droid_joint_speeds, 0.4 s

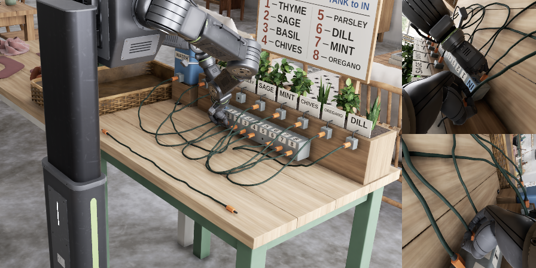R joints 62 7 -112 65 47 -28 -14, 518 43 28, 46 -23 -86, 0 97 -25, 0, tips 16 32 89, 16 46 90, 6 37 55, -8 35 48, -18 35 44. L joints 51 35 -71 80 67 -53 -59, 555 136 118, 33 24 -91, 0 97 26, 0, tips 16 -31 89, 16 -46 90, 5 -38 55, -9 -35 49, -18 -35 44. Torso joints 893. Base. Camera -812 -1364 826, 60 69 -39, 76 -64 4

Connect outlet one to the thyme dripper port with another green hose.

[0.00, 0.09, 0.06, 0.24, -0.23, -0.13, 0.18, 0.87, -0.004, -0.032, 0.009, -0.006, 0.033, 0.007, 0.000, -0.003, 0.011, 0.000, 0.000, 0.007, 0.000, -0.003, 0.010, 0.02, 0.12, -0.07, 0.23, -0.04, 0.00, 0.16, 0.87, -0.003, 0.033, 0.011, -0.004, -0.026, 0.008, 0.000, 0.004, 0.011, 0.000, 0.002, 0.006, -0.002, -0.001, 0.001, 0.002, 0.001, 0.000, -0.001]
